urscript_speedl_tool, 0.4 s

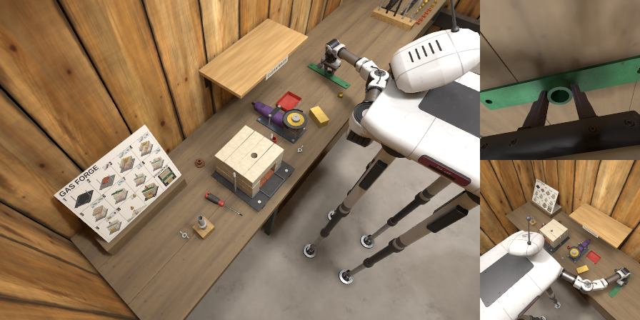R 546 1221 1416, 19 97 18, -71 1 71, 40. Base. Camera 1252, -1 85 53, 100 1 0

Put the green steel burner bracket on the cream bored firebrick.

speedl(in_tool([0.059, -0.021, -0.159, 0.02, 0.07, 0.24]), a=5)
rq_move(194)
set_base([0.000, 0.000, 0.000])
